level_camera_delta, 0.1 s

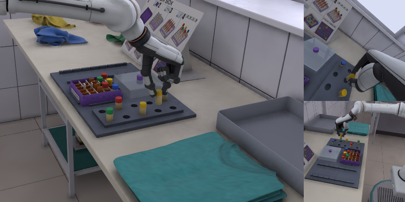R 52 504 1127, 4 100 3, 89 -4 46, 6, tips 22 45 177, 23 83 179, 9 62 98, -14 58 87, -30 57 79. Base. Camera 1460, 2 43 90, 100 -5 0

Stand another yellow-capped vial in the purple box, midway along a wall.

R484468510500500500494t501506499i501494499m500500500r500500500l501500500 B500500500
